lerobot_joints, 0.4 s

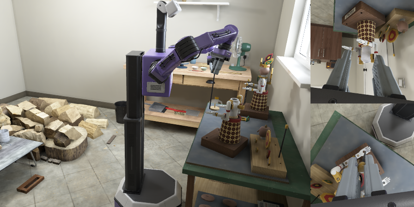R joints 143 48 65 107 75 147 143, 370 -223 462, -27 -15 -95, -54 84 2, 12. L joints 124 86 67 119 -19 -79 -46, 426 218 377, 7 -77 -63, 99 -3 15, 36. Torso joints 769. Base. Camera 193 -1574 750, -10 93 -34, 99 11 3
{"right_j1.pos": 142.8, "right_j2.pos": 47.9, "right_j3.pos": 64.5, "right_j4.pos": 107.1, "right_j5.pos": 74.9, "right_j6.pos": 147.4, "right_j7.pos": 142.6, "right_grip.pos": 13, "left_j1.pos": 123.6, "left_j2.pos": 85.7, "left_j3.pos": 66.6, "left_j4.pos": 118.8, "left_j5.pos": -19.4, "left_j6.pos": -79.2, "left_j7.pos": -46.0, "left_grip.pos": 38, "t1.pos": 769.0, "forward.pos": 0.0, "left.pos": 0.0, "turn_left.pos": 0.0}

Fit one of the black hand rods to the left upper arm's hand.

{"right_j1.pos": 141.2, "right_j2.pos": 48.3, "right_j3.pos": 64.8, "right_j4.pos": 107.9, "right_j5.pos": 74.5, "right_j6.pos": 145.6, "right_j7.pos": 144.4, "right_grip.pos": 0, "left_j1.pos": 123.6, "left_j2.pos": 85.7, "left_j3.pos": 66.6, "left_j4.pos": 118.7, "left_j5.pos": -19.4, "left_j6.pos": -79.1, "left_j7.pos": -46.0, "left_grip.pos": 38, "t1.pos": 769.0, "forward.pos": 0.0, "left.pos": 0.0, "turn_left.pos": 0.0}
